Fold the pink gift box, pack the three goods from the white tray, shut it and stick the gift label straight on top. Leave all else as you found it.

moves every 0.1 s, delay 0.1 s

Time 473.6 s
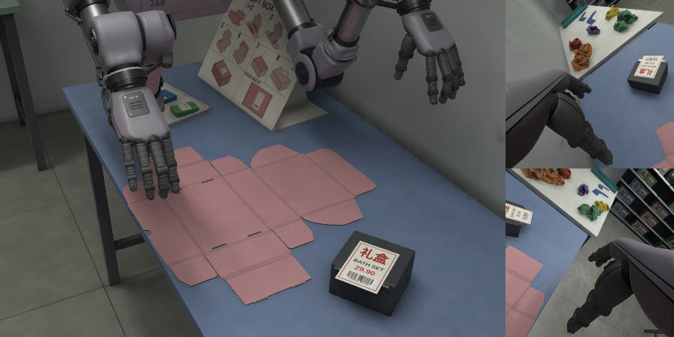C533 R460641458500600500546500411096t515488623i526605624m505606625r484606622l460602603e438653529 L578630518500600500454500589096t515512623i526395624m505394625r484394622l460398603e536646574

hold
Rm500498500
Rm500481499r501490501l500498501
Rm500456485r504458494l505476507
Rm500445462r505437467l511447495
Ri500499500m500459456r503450447l512440467
Rm500483469r501478457l507462454
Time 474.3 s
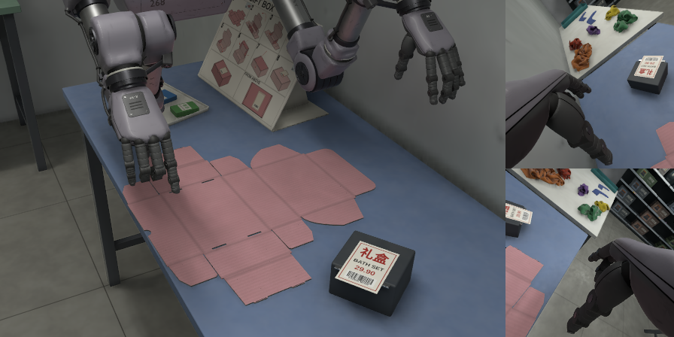C533 R460641458500600500546500411076t515488623i526605624m505552599r489550602l469560606e438653529 L578630518500600500454500589096t515512623i526395624m505394625r484394622l460398603e536646574

Rr500496480l501490466
Ri500501500m500499494r500499493l499502485
Rm500500496r500500495l500501494
Rm500500497l500500496 Lm500502500
Lm500519499r501511501l501502501
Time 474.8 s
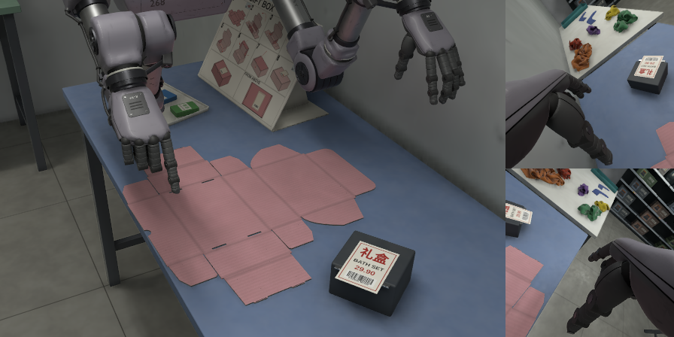C533 R460641458500600500546500411072t515488623i526605624m505544575r489539567l473538561e438653529 L578630518500600500454500589096t515512623i526395624m505394625r484394622l460398603e536646574

Lm500544485r504542494l505524507
Li500501500m500555462r505563467l511553495
Lm500541456r503550447l512560467
Lm500517469r501522458l507538454
Lr500504480l501510466
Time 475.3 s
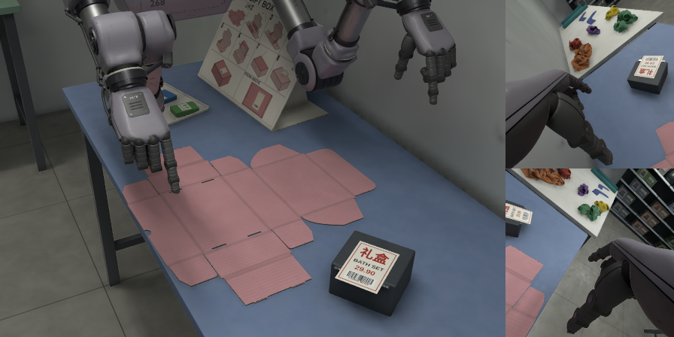C533 R460641458500600500546500411072t515488623i526605625m505544575r489540566l473538559e438653529 L578630518500600500454500589072t515512623i526396625m505455585r489460580l473460586e536646574

Lm500501494r500501493l499498485
Lm500500496r500500495l500499494
R500498500 L500498500r500499496
R500493500e500493500 L500493500e500493500
R500485500e500485501 L500485500l500500499e500485501
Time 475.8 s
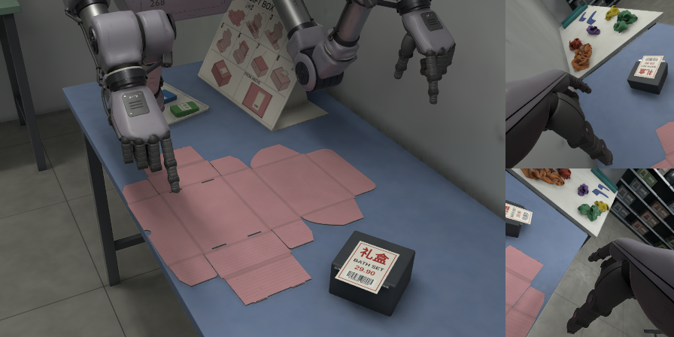C533 R460640458500600500546500411072t515488623i526605625m505544575r489540566l473538559e438653529 L578629518500600500454500589071t515512623i526396624m505456575r489460566l473463560e537646573

R500479500e500479500 L500479500e500479500
R500475500e501477498 L500475500e501477498
R500475500e501476497 L500474500e501476497
R500478499e500479499 L500479499e500479499
R500480500e500480500 L500481500e500480500
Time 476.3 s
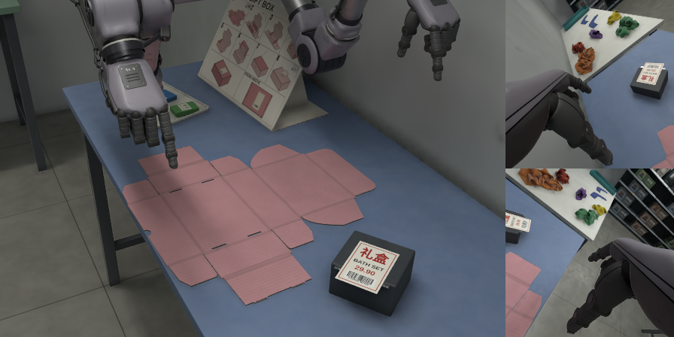C533 R460628458500600500546500411072t515488623i526605625m505544575r489540566l473538559e438642529 L578617518500600500454500589071t515512623i526396624m505456575r489460566l473462560e537635573

R500480500e500480501 L500481500e500480501
R500480500e500479501 L500479500e500479500
R500479500e500479500 L500479500e500479500
R500480500e500480500 L500480500e500480500
R500480500e500480500 L500480500e500480500
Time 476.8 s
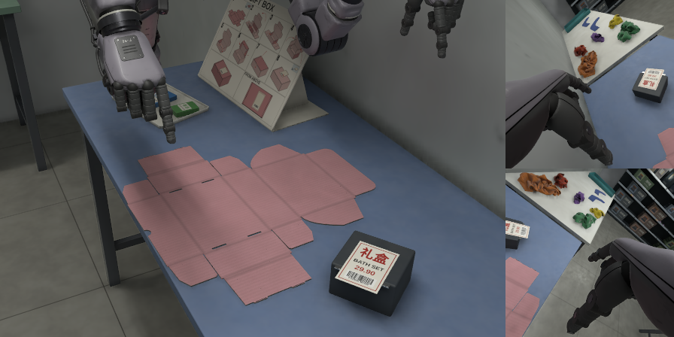C533 R460617458500600500546500411072t515488623i526605625m505544575r489540566l473538559e438631529 L578606518500600500454500589071t515512623i526396624m505456575r489460566l473462560e537624573

R500481500e500480501 L500481500e500480501
R500485500e499482503 L500485500e499483503
R500492500e499489503 L500492500e499490503
hold
hold
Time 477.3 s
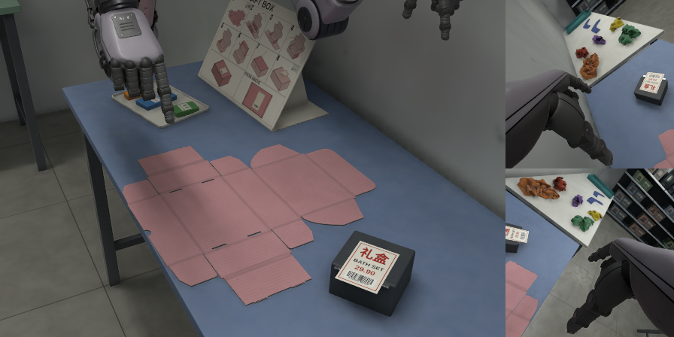C533 R460609458500600500546500411072t515488623i526605625m505544575r489540566l473538559e438621529 L578599517500600500454500589071t515512623i526396624m505456575r489460566l473462560e536615574

hold
L500499500
hold
B500498502
B498493507
B497486514
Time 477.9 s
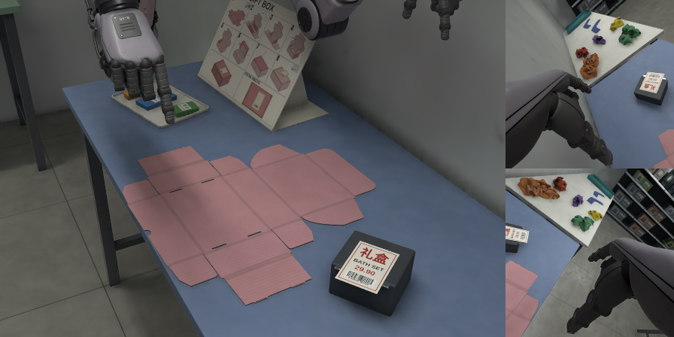C533 R460609458500600500546500411072t515488623i526605625m505544575r489540566l473538559e437621529 L578599518500600500454500589071t515512623i526396624m505456575r489460566l473462560e536615574

B496479521
B494472529
B493465536
B492460541
B492454546
